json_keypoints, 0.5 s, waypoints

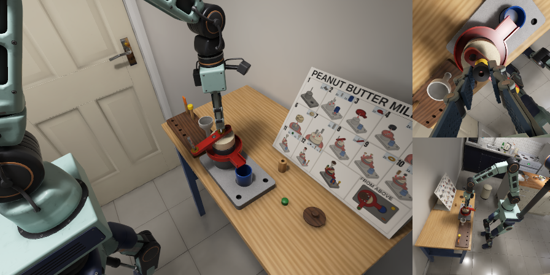R 499 -8 210, -1 0 -100, -60 -80 0, 25. Base. Camera 190 -466 640, 36 65 -67, 79 -59 -16
{"arm": {"points": [499.7, -8.3, 329.8, 512.4, 10.1, 209.8, 485.3, -26.0, 209.9]}, "base": [0.0, 0.0, 0.000]}

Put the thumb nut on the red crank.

{"arm": {"points": [500.3, -8.5, 314.4, 511.4, 6.9, 194.4, 487.5, -23.2, 194.4]}, "base": [0.2, 0.2, 0.000]}
